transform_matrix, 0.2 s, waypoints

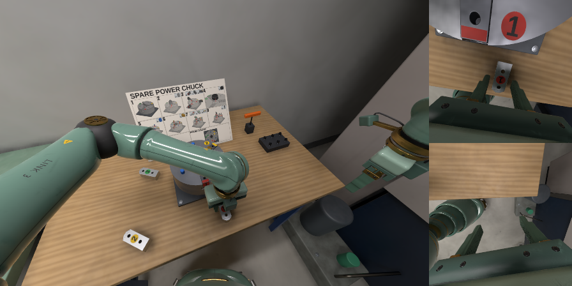R 350 -384 197, 0 0 -100, 52 -86 0, 80. L 331 -28 53, -1 0 -100, 30 -95 0, 46. Base. Camera 154 1 536, 69 1 -72, 1 -100 0
right matrix: 0.856 0.516 -0.001 0.350 0.516 -0.856 0.003 -0.384 0.000 -0.003 -1.000 0.197; gripper: 0.080
left matrix: 0.953 0.302 -0.010 0.331 0.302 -0.953 0.001 -0.028 -0.010 -0.004 -1.000 0.053; gripper: 0.046
base: 0.000 0.000 0.000

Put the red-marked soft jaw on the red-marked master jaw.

right matrix: 0.856 0.516 -0.002 0.350 0.516 -0.856 0.003 -0.384 0.000 -0.003 -1.000 0.197
left matrix: 0.953 0.302 -0.011 0.332 0.302 -0.953 -0.008 -0.030 -0.013 0.004 -1.000 0.039
